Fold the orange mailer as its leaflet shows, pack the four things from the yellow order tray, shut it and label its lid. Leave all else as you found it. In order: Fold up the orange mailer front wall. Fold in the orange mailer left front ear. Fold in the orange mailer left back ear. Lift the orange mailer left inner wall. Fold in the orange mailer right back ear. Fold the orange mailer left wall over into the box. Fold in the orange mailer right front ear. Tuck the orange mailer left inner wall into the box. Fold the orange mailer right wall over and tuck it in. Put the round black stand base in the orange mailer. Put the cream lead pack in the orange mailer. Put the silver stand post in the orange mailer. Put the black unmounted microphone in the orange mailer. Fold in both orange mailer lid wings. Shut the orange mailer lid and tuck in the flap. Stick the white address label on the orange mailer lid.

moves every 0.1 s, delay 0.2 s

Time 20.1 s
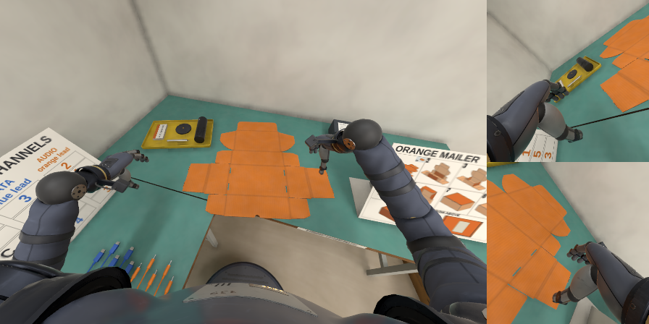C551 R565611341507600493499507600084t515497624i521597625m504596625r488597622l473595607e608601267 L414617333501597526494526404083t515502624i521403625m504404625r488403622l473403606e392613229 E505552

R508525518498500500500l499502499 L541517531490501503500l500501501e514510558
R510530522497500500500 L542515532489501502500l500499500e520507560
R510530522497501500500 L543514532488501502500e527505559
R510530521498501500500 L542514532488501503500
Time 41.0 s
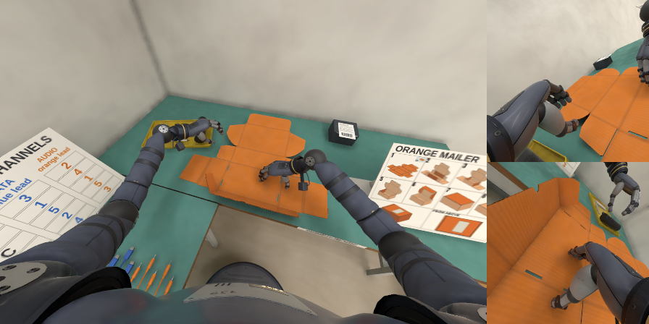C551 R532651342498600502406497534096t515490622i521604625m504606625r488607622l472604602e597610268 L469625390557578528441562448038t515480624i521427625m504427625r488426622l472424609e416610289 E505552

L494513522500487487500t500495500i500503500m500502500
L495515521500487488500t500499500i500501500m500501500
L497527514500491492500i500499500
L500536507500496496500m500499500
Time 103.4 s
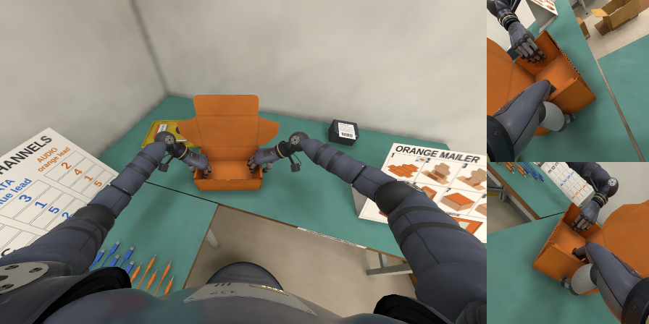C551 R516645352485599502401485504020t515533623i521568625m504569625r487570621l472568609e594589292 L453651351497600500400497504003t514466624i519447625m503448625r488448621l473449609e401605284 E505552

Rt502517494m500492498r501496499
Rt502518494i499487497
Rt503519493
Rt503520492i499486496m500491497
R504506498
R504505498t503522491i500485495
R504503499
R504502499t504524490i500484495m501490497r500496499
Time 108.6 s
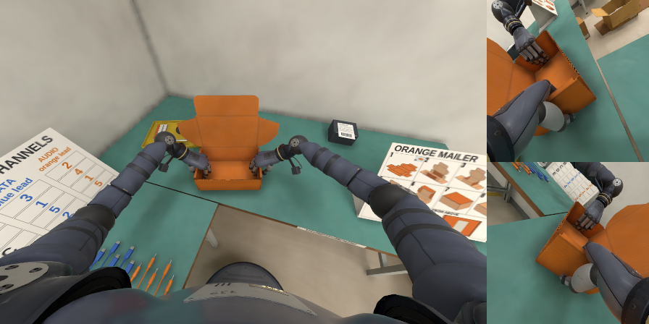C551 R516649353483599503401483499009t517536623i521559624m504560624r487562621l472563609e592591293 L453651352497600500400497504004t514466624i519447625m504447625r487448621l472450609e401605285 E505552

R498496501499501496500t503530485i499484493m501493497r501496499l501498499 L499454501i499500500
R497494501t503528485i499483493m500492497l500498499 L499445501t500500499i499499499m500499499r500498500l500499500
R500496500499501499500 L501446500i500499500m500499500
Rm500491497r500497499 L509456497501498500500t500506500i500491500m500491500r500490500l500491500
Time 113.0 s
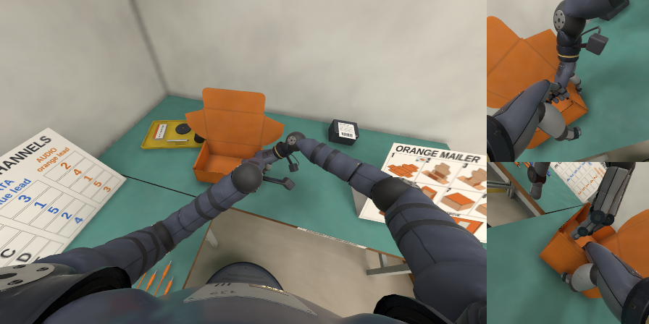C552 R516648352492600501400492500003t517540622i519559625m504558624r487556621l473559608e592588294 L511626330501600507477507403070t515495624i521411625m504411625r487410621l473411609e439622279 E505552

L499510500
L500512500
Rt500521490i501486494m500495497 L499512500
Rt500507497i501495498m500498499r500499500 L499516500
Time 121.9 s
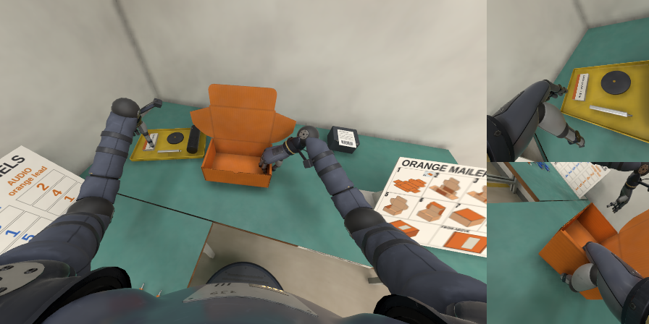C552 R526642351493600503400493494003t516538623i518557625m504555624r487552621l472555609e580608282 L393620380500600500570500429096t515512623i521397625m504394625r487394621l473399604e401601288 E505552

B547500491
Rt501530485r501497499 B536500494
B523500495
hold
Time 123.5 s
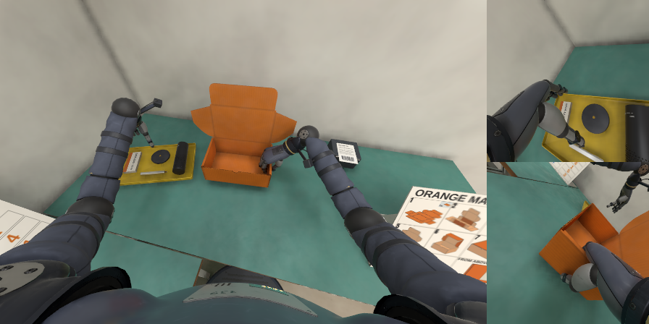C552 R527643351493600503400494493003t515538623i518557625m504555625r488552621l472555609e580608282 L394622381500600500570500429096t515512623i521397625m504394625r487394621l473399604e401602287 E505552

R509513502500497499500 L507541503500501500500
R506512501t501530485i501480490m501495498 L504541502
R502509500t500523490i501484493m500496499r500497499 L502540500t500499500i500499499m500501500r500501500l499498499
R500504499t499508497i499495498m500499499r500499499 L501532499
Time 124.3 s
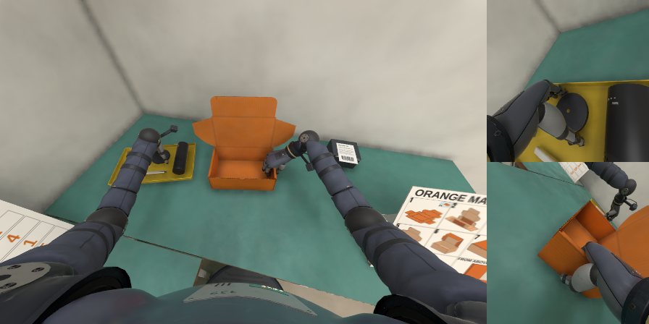C551 R531649352495600502401495489007t515535624i519559625m504557625r487554622l472556609e580608283 L397651382500600500569501428096t515511623i520400626m503395625r487395621l472398604e407609284 E505552

Rt500491500i501509500m500509500r501508499l500511500 L500503500t500491501i501500499m501505500r500505500l500504502
Rt500492500i502506500m500508500r500508499 Li501507499m501512500r500512500
Rr500509500l500508500 Lt500492501m501507501l500504502
Lt500495500i500506499m500507501r500505500l500503501
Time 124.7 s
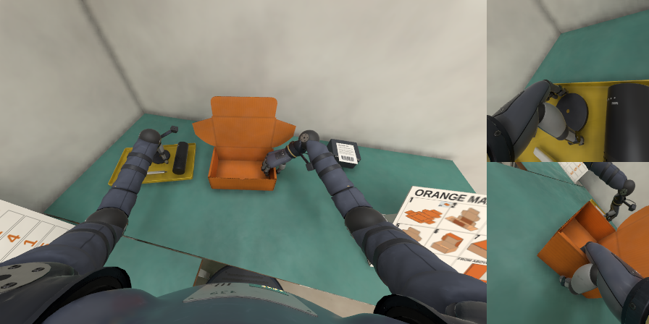C551 R531649352494600502401495489022t515528624i519566625m504565625r488562621l472566609e580608283 L397651383499600501569501428090t515504624i521401626m504398624r487400621l472402606e407609284 E505552

Ri501501501 Lt500493501i500498500m500502501r500502500l500502501
Lt501482501i499504502m500506501
R500496500r500501500 Lt501473500i499512502m500509500
R500477500 Li499514502
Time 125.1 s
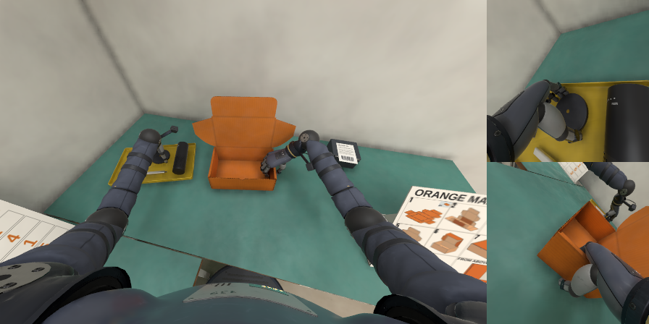C551 R531649352494600502401495489026t515526624i521567626m504567625r488567621l472569609e580608283 L397651383499600501569501428084t514501624i521403626m504401625r487406621l473406608e407609284 E505552

R500456501 L500502499i500515501m500510500r500502500l500501500
R499446501 L500496499
R500447500t500495501i500505500m500505501r500505500l501505500 L500488500t501478500i500514501
R502452497500504500500t500491501i500509500m500510501r500509500l501510500 L500472500t501479500i499513501
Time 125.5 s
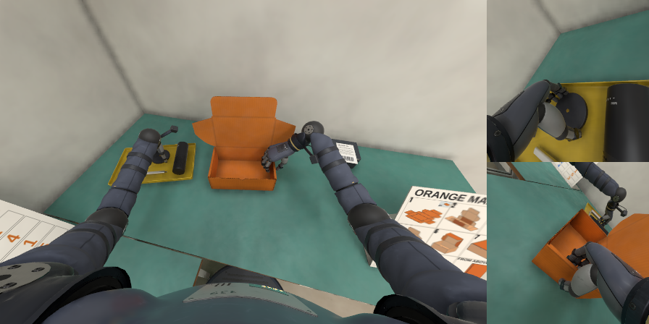C552 R531633352494600503401495489026t515526624i521568626m504567625r488568621l472569609e582604286 L397650382500600500569500428081t515499625i521404626m504403625r487407621l473407608e407609283 E505552

R505460494500508500500m500509500 L500460500t501480500i499512501m501508500
R507473491499513501500t500495500r500505500 L500455500t501481500i499511501e491488508
R508485489499517501500 L500455500e491487509
R508493488499518500500 L500456500e494487510
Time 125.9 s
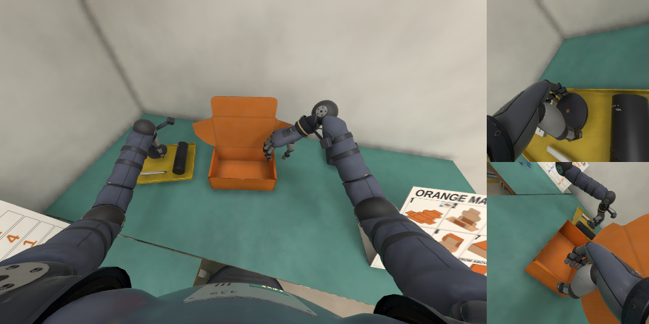C552 R533615350494600503400494501043t515518625i521576626m504576625r488577622l473579609e586602286 L397636382500600500569500428081t515499625i521404626m504403625r487408621l473407607e405606286 E505552

R509495489500518500500 L500460500t500482500
R509496488500518501500 L501475500
R509496488500519501500
R509496488499519500500 L500499499i500510501m500507500
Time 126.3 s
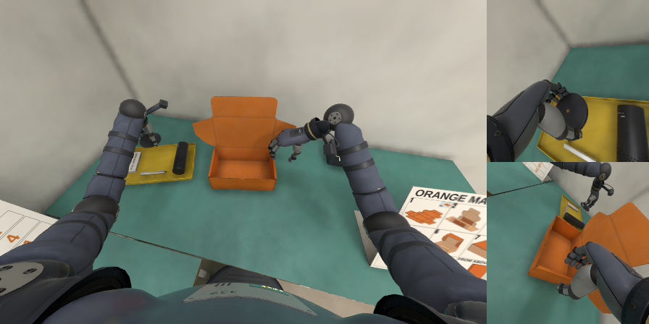C552 R536613345495600504404494529044t515517625i521576626m504577625r488577622l473579609e591606278 L397620382500600500569500428081t515499624i521404626m504403625r487408621l473407607e403601290 E505552

R508496488499518500500 Lt500483500
R508496488500518501500
R509495488500518501500
R509495488500518500500e502508485
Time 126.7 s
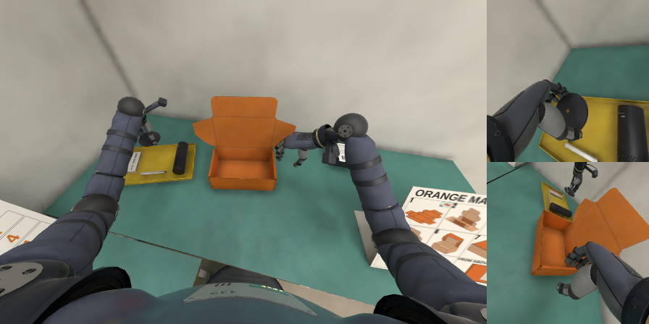C552 R540611340495600505417493555044t515517625i521576626m504577625r488577622l473579609e595610270 L397620382500600500569500428081t515499624i521404626m504403625r487408621l473407607e403601290 E505552

R509496489500518500500
R508496489499518500500 Lt500484500m500506500
R509496488499518500500 Li499509501
R509496488500518501500 Lt500485501
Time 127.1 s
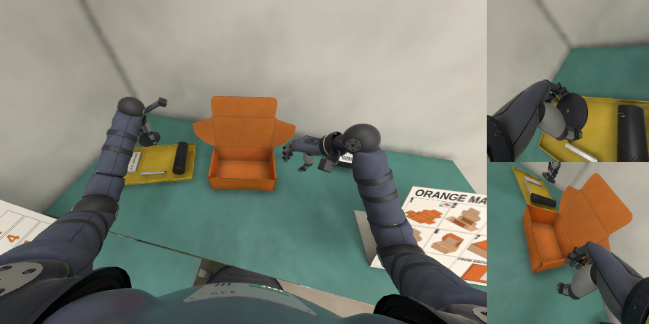C552 R544609335496600506435493576044t515517625i521576626m504577625r488577622l473579609e596613264 L397620382500600500569500428081t515499624i521404626m504403625r487408621l473407607e403601290 E505552

R509496488500518501500
R508496488499518500500
R507496489499517500500 Lm501506500
R504497494500510500500 Lt500481500i500511501m501507500
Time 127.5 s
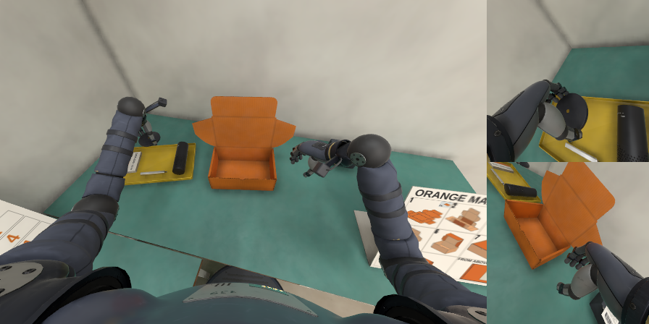C552 R548607330497600507459493591044t515517625i521576626m504577625r488577622l473579609e596615259 L397620382500600500569500428081t515500625i521404626m504403625r487408621l473407607e403601290 E505552

R502499498 Lt500480500i500512501
Lt500479500
hold
L502499499500501500500t501480500
L511498493500508500500
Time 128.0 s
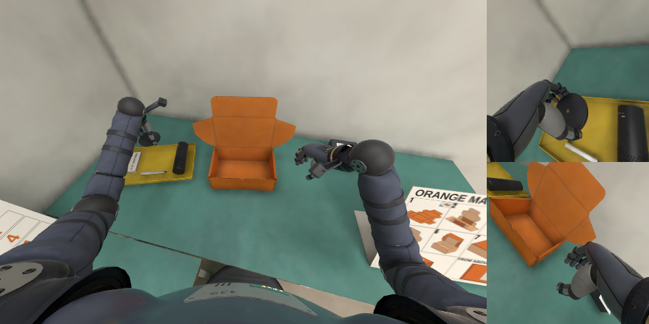C552 R549607328497600507468493594044t515517625i521576626m504577625r488577622l473579609e596615258 L397620382500600500569500428081t514499625i522404626m504403625r487408621l473407607e403601290 E505552

L522497487500515500500
L526497483500518500500
L526497483500518500500
R500499500500501500500 L526497484500518500500t501481500i499511501
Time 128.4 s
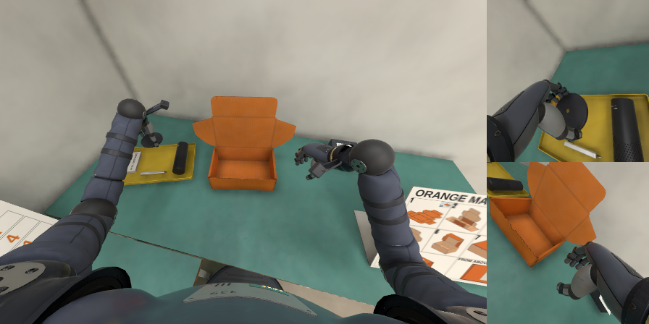C552 R549607328497600507467493594044t515517625i521576626m504577625r488577622l473579609e596615258 L404619378500600500557500418081t514499625i522404626m504403625r487408621l473407607e401604285 E505552

L527497485499519499500
R500500500500500500500 L526497485499519499500
L526498486500518500500
L527498487500518500500
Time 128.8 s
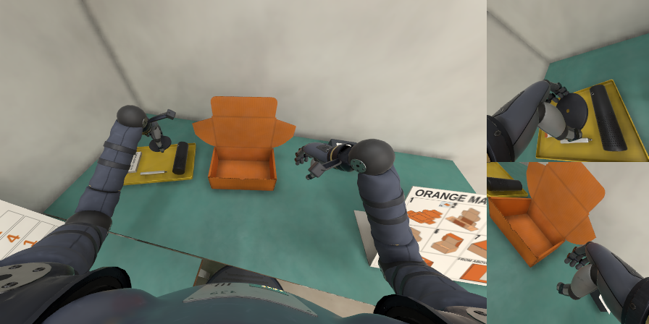C552 R549606328497600507468493595044t515517625i521576626m504577625r488577622l473579609e596615258 L415618371500600500532500405081t515499625i521404626m504403625r487408621l473407607e399606279 E505552

R500500499 L527498488499518499500
L526498490500518499500
L526499490500518500500
L526499491500518500500t501482500
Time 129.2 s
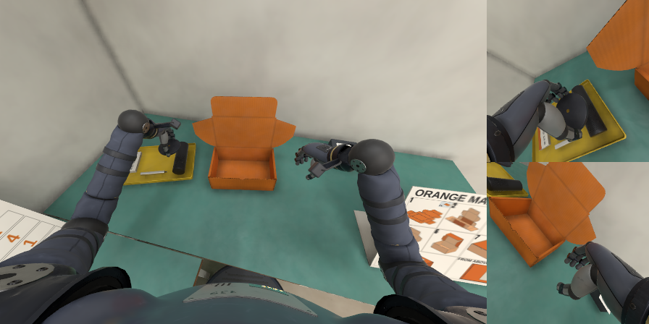C552 R549606328497600507468493594044t515517625i521576626m504577625r488577622l473579609e596615258 L427618366500600500505500400081t515499625i521404626m504403625r487408621l473407607e398607277 E505552

L527499492500519499500
L527499493499519499500
L527499494499518500500
L527499494500518500500
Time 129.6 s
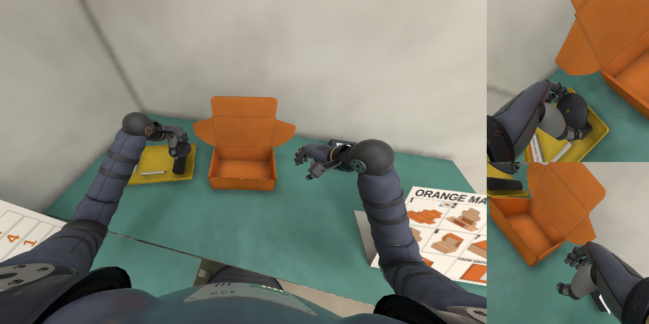C552 R549606328497600507468493594044t515517625i521576626m504577625r488577622l473579609e596615258 L439618362500600500476500403081t515499624i521404626m504403625r487408621l473407607e398607278 E505552

L526499494500518499500t501483500
L526499494500518499500
L526500493500518500500
L526500493500518500500t501484501m500506500
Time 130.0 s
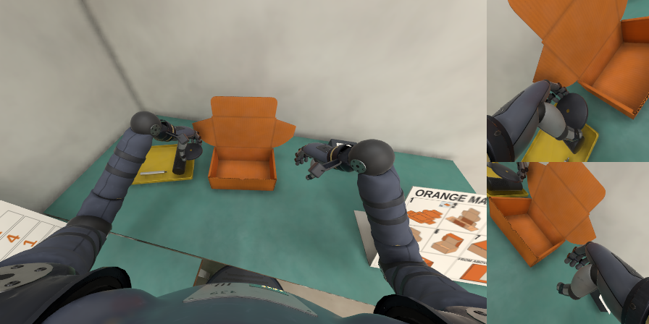C552 R549607328497600507468493594044t515517625i521576626m504577625r488577622l473579609e596615258 L451617359500600500450500413081t515500624i521404626m504403625r487408621l473407607e400607281 E505552

L527499493500518499500
L527499493500518499500t501485501i499510502
L526501493500518500500t501484501
L526502492500518500500t501481500i499512501
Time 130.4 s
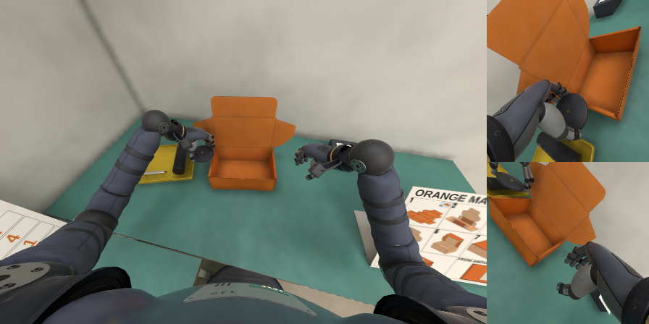C552 R549606328497600507468493594044t515517625i521576626m504577625r488577622l473579609e596615258 L462617356500600500428500430081t515500625i521405626m504403625r487408621l473407607e404606285 E505552

L526501492500518500500t501478500i499514501m500508500
L526502491499518500500t501475499i499515501
L527503491500518499500t501476499
L527504491500518499500
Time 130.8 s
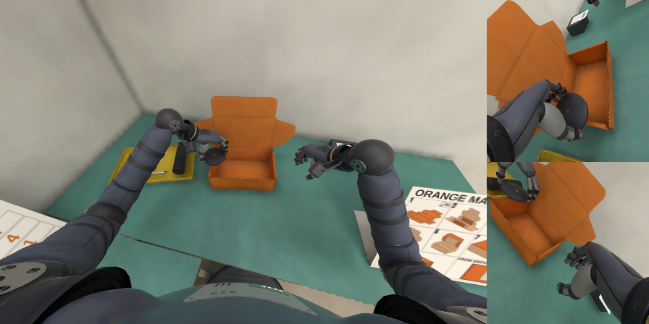C552 R549606328497600507468493594044t515517625i521576626m504577625r488577622l473579609e596615258 L474618353499600500412499453081t515499625i521405626m504403625r487408621l473407607e409606289 E505552

L524506491500517500500t500478500i499514501
L515519494500511500500t500479500
L505532498t500481500i499513501m501507500
L500538499i500512501
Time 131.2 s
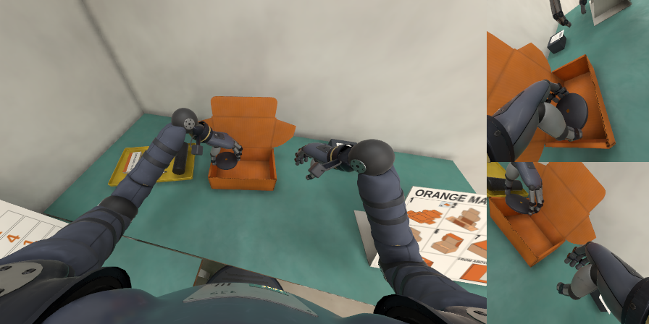C552 R549607328497600507468493594044t515517625i521576626m504577625r488577622l473579609e596615258 L485622349500600500403500477081t515499624i521404626m504403625r487408621l473407607e414606292 E505552

L499538499t500481500
L500538499t500482500
L500537500
L500529500t500483500
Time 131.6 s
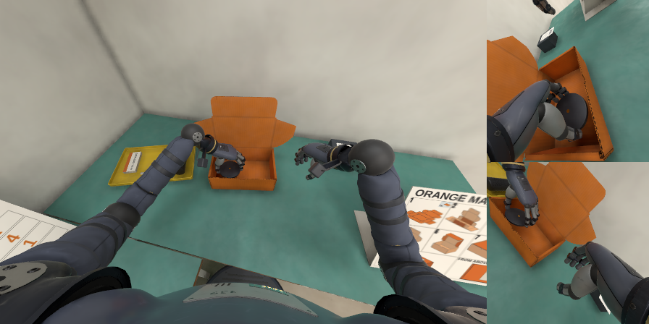C552 R549606328497600507468493594044t515517625i521576626m504577625r488577622l473579609e596615258 L485639349500600500402500478081t515499624i521404626m504403625r487408621l473407607e415611286 E505552

L499520499i499511501
L499509500m500506500
L500503500t500484501i499510501
hold
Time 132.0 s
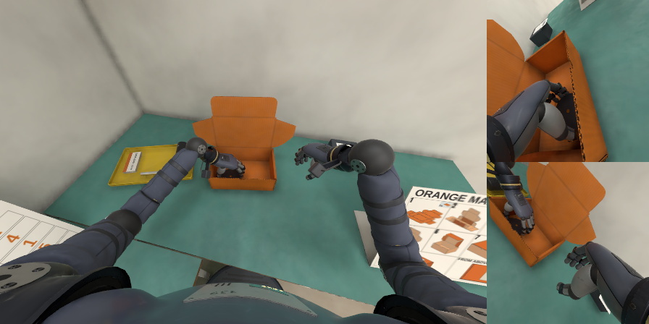C552 R549606328497600507468493594044t515517625i521576626m504577625r488577622l473579609e596615258 L485650349500600500402500478081t515500624i521405626m504403625r487408621l473407607e415613283 E505552

Lt500485501i499509501m500505500
Lt500488501i499507501m500504500l500501501
Lt500496500i500502500m500501500l500500501
Lt500501500i500499500m500499500r500499500l500499500
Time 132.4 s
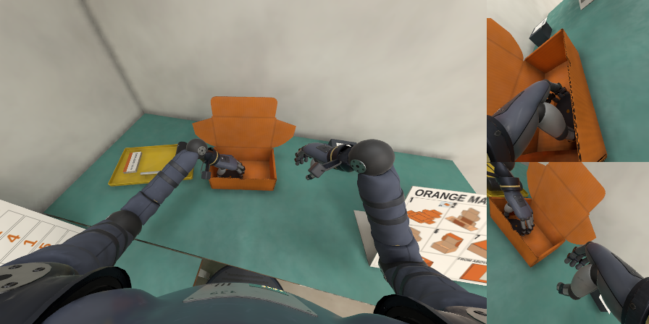C552 R549606328497600507468493594044t515517625i521576626m504577625r488577622l473579609e596615258 L485650349500600500402500478081t515500624i521405626m504404625r487408621l473407607e415613283 E505552

Lt500502500i500498500m500498500r500497500l500498499
Lt500503500i500497500m500496500r500496500l500496498
Lt500504500i500497500m500495500r500495500l500495498
Lt500507500i500496500m500492501r500490500l500493497
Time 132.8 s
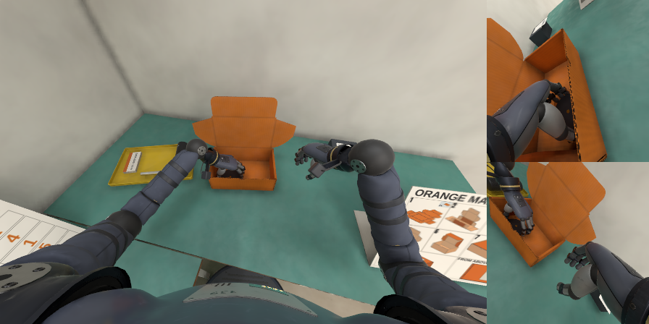C552 R549606328497600507468493594044t515517625i521576626m504577625r488577622l473579609e596615258 L485650349500600500402500478086t515503624i521402626m504402625r487406621l473407608e415613283 E505552

Li500497500m500492501r500492500l499493497
Li500498500l499494497
Lm500496500
L500498500
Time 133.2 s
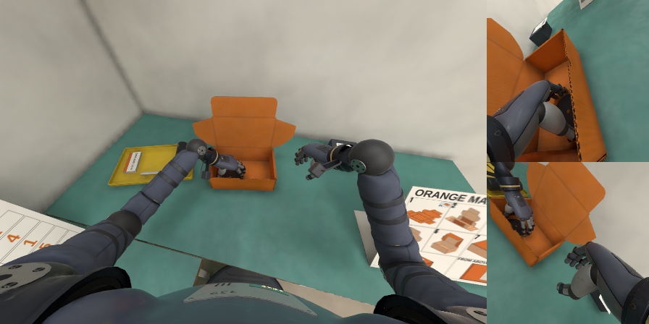C551 R549606328497600507468493594044t515517625i521576626m504577625r488577622l473579609e596615258 L485650349500600500402500478096t515510624i521398625m504395626r487397621l473399604e415613284 E505552

L500484500
L500466500i500499500m500502500
L500459500m500504500
L500458500
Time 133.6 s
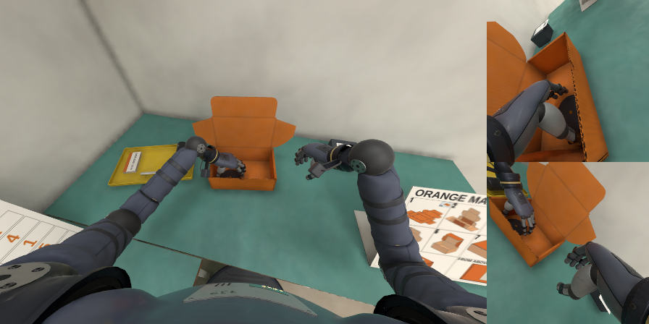C552 R549607328497600507468493594044t515517625i521576626m504577625r488577622l473579609e596615258 L485643349500600500402500478096t515510623i521397625m504393626r487397621l472397603e414612285 E505552

L500458500
L499461501499499500500t500493501i500502500m500503500r500505500l500503502
L489473503499492500500t500492501i500508500m500510500l500508504
L479484504499485500500t500493501m500504500r500505500l500503502
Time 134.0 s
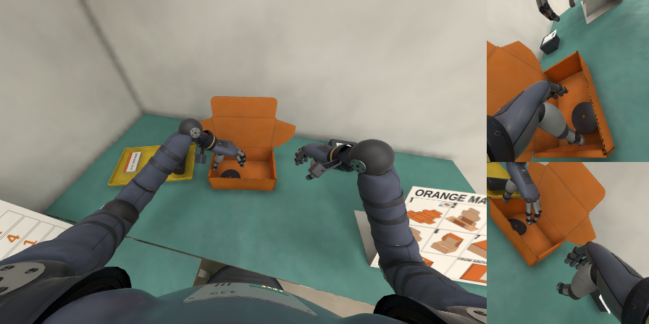C552 R549606328497600507468493594044t515517625i521576626m504577625r488577622l473579609e596615258 L485625349500600500403500478096t515508624i521399626m504397626r487398621l472398603e413607291 E505552

L474490504499481499500t500496500i500502499m500504500r500505500l500503501e487502489
L474492505499480499500i500500499m500503500l500502501
L475493505499481500500t500495501m500503500
L475494506499481500500t500499500m500502500
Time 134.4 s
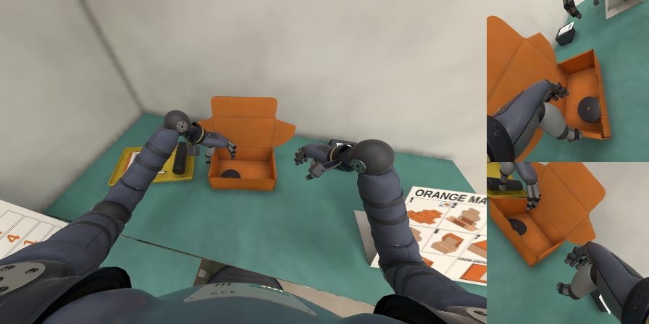C552 R549606328497600507468493594044t515517625i521576626m504577625r488577622l473579609e596615258 L475619351501600499412500453081t515501625i521405626m504404626r487405621l473405607e408607288 E505552

L475496505500481499500
L474497505500481499500t500502499
L474498505499482500500
L474499505499481500500
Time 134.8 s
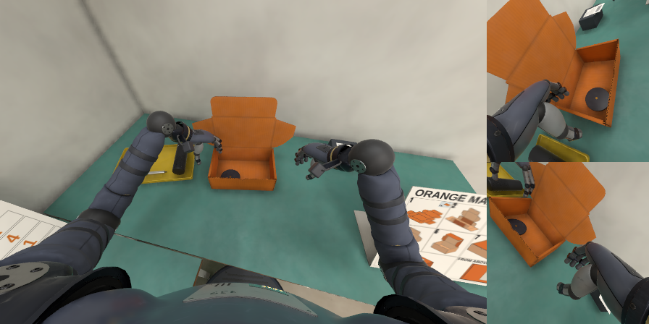C552 R549606328497600507468493594044t515517625i521576626m504577625r488577622l473579609e596615258 L464617353503600498429501429079t515500625i521406625m504406626r487405621l472405607e402607282 E505552

L475499505500481499500
L475499505500481499500
L474500505500481499500
L474500505500481500500
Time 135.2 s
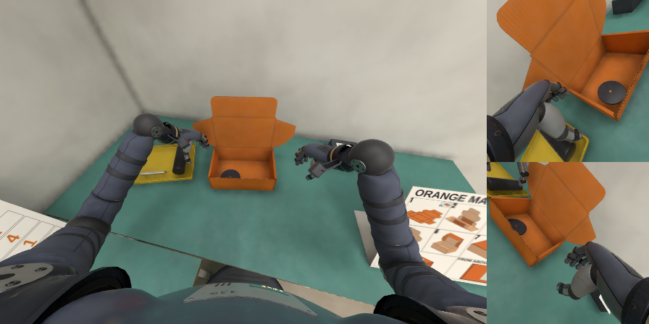C552 R549606328497600507468493594044t515517625i521576626m504577625r488577622l473579609e596615258 L452617356505600498453501412080t515500624i521406625m504406626r487405621l472405607e398607278 E505552

L475500505500482500500e499503493
L475500505500482499500
L475500505499481499500
L474500505499481500500
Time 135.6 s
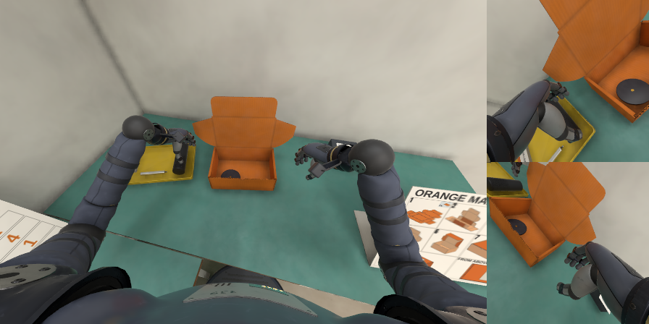C552 R549607328497600507468493594044t515517625i521576626m504577625r488577622l473579609e596615258 L441617358507600500480501402080t515500624i521406625m504406626r487405621l472405607e397608274 E505552

L474500505500481500500
L474501505500481500500
L475500505500481499500
L475500504500481499500
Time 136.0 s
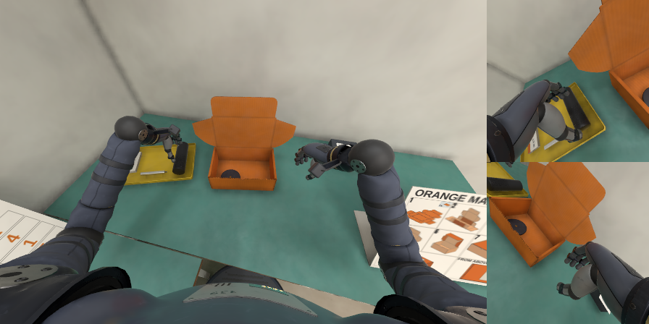C552 R549607328497600507468493594044t515517625i521576626m504577625r488577622l473579609e596615258 L429617360508600501509501400080t515500624i521406625m504406626r487405621l472405607e396609273 E505552

L475500504501481500500
L475501505501481500500
L475501505501481500500
L475501505501481500500
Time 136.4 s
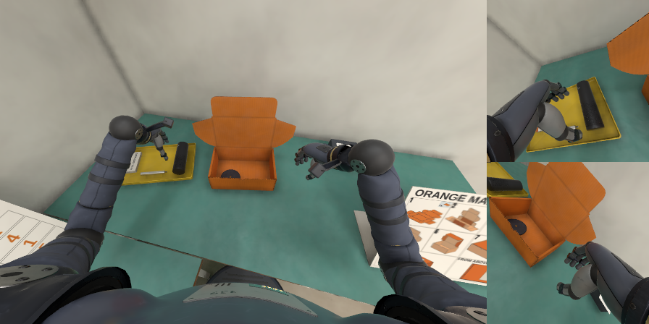C552 R549607328497600507468493594044t515517625i521576626m504577625r488577622l473579609e596615258 L418617363509599504538501407080t515500624i521406625m504406626r487405621l472405607e397609272 E505552

L475501505501481499500
L475501505501481499500
L475501504501481500500
L475501504501482500500
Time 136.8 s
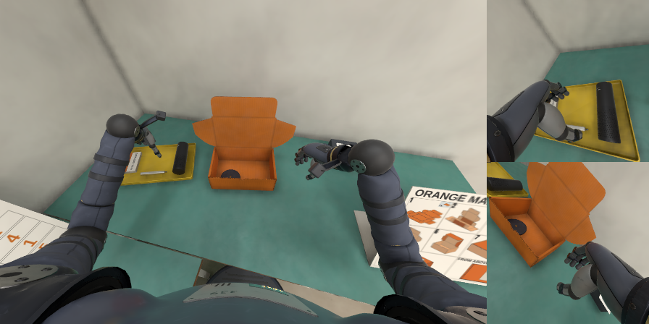C552 R549607328497600507468493594044t515517625i521576626m504577625r488577622l473579609e596615258 L407618365509599508563501422080t515500624i521406625m504406626r487405621l472405607e398609274 E505552

L475501505501482500500
L475501505501481500500
L475501505501481500500
L475501505501481500500
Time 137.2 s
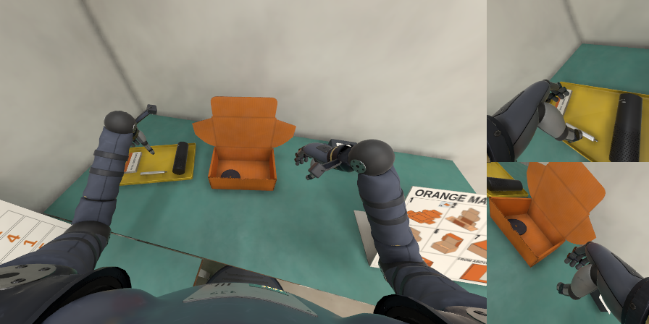C552 R549607328497600507468493594044t515517625i521576626m504577625r488577622l473579609e596615258 L395618367507599512582501443080t515500624i521406625m504406626r487405621l472405607e400609277 E505552

L475501505501481500500
L475501504501481500500
L475501504501481500500
L475501505501481500500
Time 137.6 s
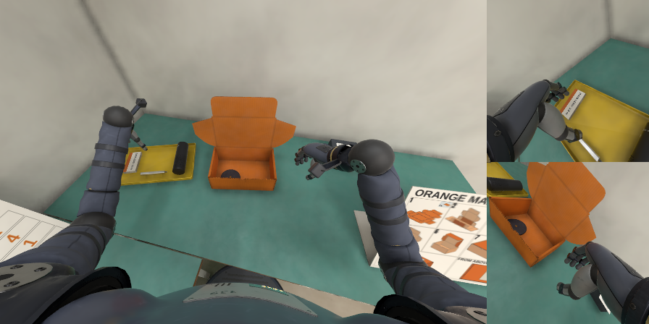C552 R549607328497600507468493594044t515517625i521576626m504577625r488577622l473579609e596615258 L384619370503599515595501469080t515500624i521406625m504406626r487405621l472405607e402607282 E505552

L475501505501481500500
L475501505501481500500
L475501505501481499500
L477501504501482499500
